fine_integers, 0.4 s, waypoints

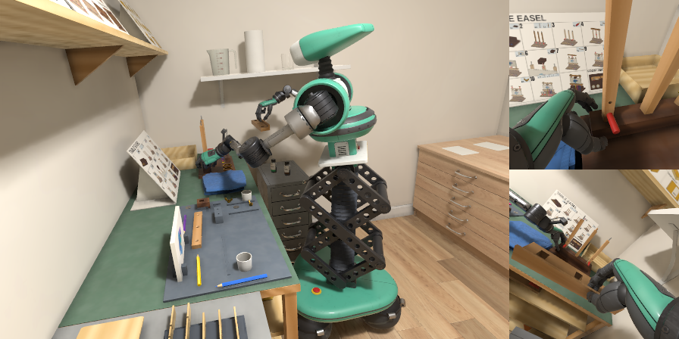R 456 -347 1000, 27 17 -95, 83 46 32, 2, tips 15 39 123, 22 56 125, 8 57 125, -9 40 59, -20 38 54. L 676 -27 822, 41 -43 -80, -81 -57 -11, 57, tips 15 -11 124, 24 -83 126, 6 -83 126, -10 -40 62, -22 -40 55. Base. Camera -81 1274 1315, 33 -88 -34, -94 -32 -8
45567,-34734,99995,14942,25597,4288,232,1506,3890,12330,2204,5580,12517,760,5662,12533,-935,3983,5870,-2022,3792,5413,67644,-2742,82178,24762,-13419,8826,5653,1520,-1111,12448,2379,-8263,12561,618,-8265,12568,-1010,-4003,6161,-2210,-3961,5528,0,0,0

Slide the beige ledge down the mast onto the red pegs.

56437,-25692,102192,15028,25213,4839,0,1850,6573,11036,2012,4058,11844,616,4681,12087,-954,4009,5828,-1997,3855,5460,65613,3768,95610,22866,-12999,6611,5668,1534,-1136,12446,2334,-8262,12563,603,-8236,12571,-1009,-4009,6559,-2106,-3952,5904,2,0,0
